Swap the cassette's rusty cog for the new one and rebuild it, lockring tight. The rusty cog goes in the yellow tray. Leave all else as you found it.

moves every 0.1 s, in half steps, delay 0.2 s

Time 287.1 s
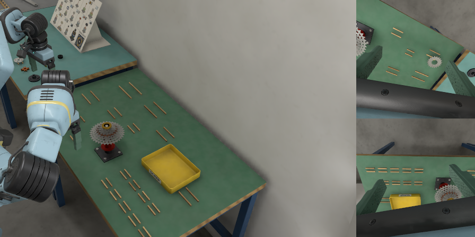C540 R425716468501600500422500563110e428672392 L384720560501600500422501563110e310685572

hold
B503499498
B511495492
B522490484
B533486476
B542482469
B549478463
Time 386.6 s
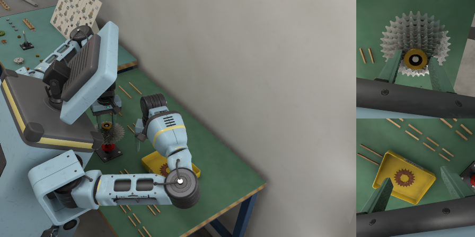C540 R491751494500600500401500512085e518714424 L446760537500600500413500451047e415704607

L500500500502392499500
L500500500500394500500
L500500500500394500500
L501498502502392499500e487468492
L501500502502392499500
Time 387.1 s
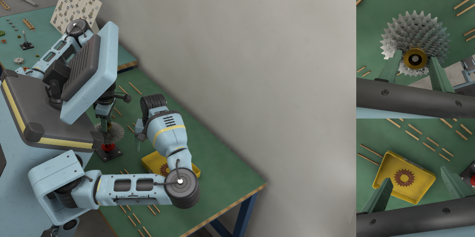C540 R491751494500600500401500512085e518714424 L446761537500600500494500400047e412696605

L500500500502400499500
L500500500502434499500
L500500500500468500479e502502499
L500500500500486500500
L500500500500492500500
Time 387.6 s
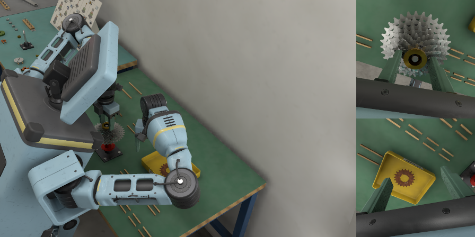C540 R491751494500600500401500512085e518714424 L446760537501600500574500433047e410689603

R500500500
hold
hold
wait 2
L502500499500544500500
L502500499498586501500
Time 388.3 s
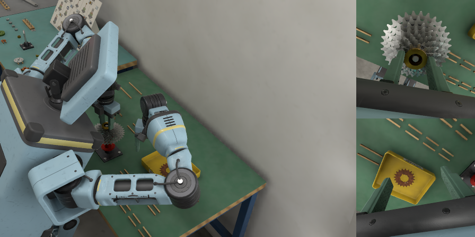C540 R491751494500600500401500512085e518714424 L446760537500600500579500439038e410690603

L502500499498602501500e510528510
L502500499498604501500
L502500499497604500500e508526507
L502500499497604500500
L502500499497606500500
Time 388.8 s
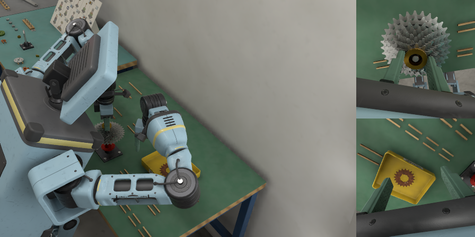C540 R491751494500600500401500512085e518714424 L446761537500600500511500401038e412696605

L502500499497604500500e508526504
L502500499497604502500
L502500499497604502500
L502498499497604502500e505522506
L502498499496604501500
